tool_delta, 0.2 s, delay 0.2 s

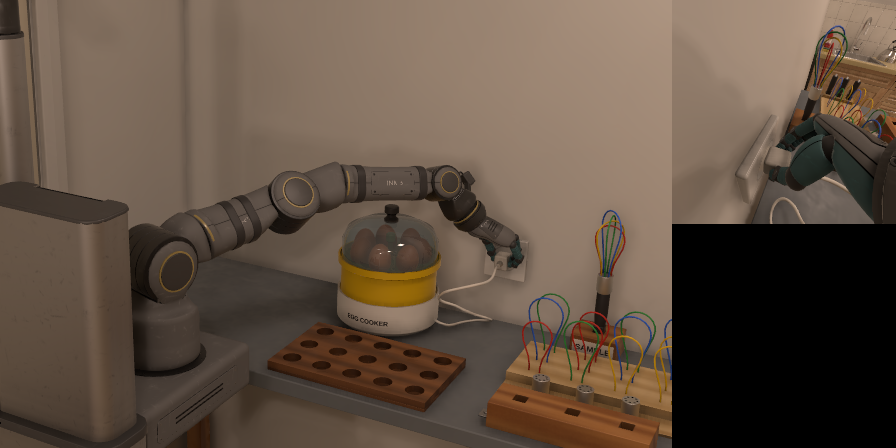R 344 723 1882, 23 83 50, 84 9 -54, 19, tips 7 22 104, 17 52 105, 5 54 105. Base. Camera 1701, 1 33 94, 100 -3 0

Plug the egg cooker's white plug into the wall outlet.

R509495506501503497485t511544474i499470484m499484492 B500500500
